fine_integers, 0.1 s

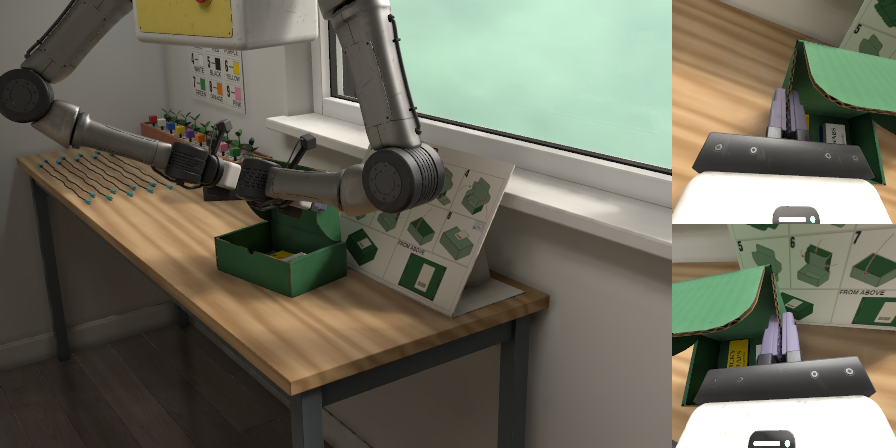R 167 -51 958, 91 1 -42, 2 -100 0, 2. L 172 166 957, 90 -3 -43, -3 -100 0, 2. Base. Camera -933 -1156 1421, 68 66 -31, 69 -73 -3
16749,-5095,95799,-26450,-226,-16836,235,17171,16632,95739,26435,-429,16735,238,0,0,0

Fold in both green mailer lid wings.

15626,-4415,95072,-25887,1803,-18651,0,16106,16082,95015,25873,1486,18485,31,-3,8,-1
